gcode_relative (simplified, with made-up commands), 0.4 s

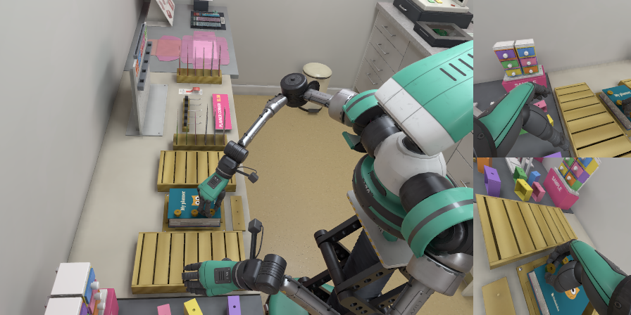R 501 -188 36, -1 0 -100, 83 56 -1, 15, tips 15 34 123, 24 64 125, 5 64 124, -10 40 60, -21 40 55. L 547 114 170, 0 -56 -83, -100 0 -1, 96, tips 15 12 123, 21 -106 124, 4 -106 125, -13 -107 122, -28 -104 102. Base. Camera 640 631 1001, -18 -73 -65, -98 16 9

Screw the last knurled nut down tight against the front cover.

T1 G91 G1 X1.0 Y1.7 Z0.9 A-0.2 B-0.4 C-39.4 S0.1
T1 M100 (ring) 0.1 0.9 -2.6
T1 M100 (little) -0.7 0.6 -2.7
